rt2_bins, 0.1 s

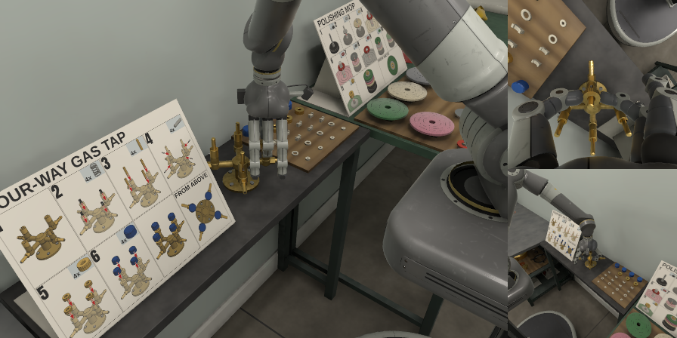R 543 -61 102, 0 0 -100, -65 76 -1, 24, tips 0 -26 158, 30 95 176, 0 21 160, -30 95 176. Base. Camera 8 666 727, 49 -62 -61, -79 -62 0

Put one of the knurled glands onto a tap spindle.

0 128 128 128 128 128 115 239 128 128 128 128 128 128 128 128 128 128 128 128 128 128 128
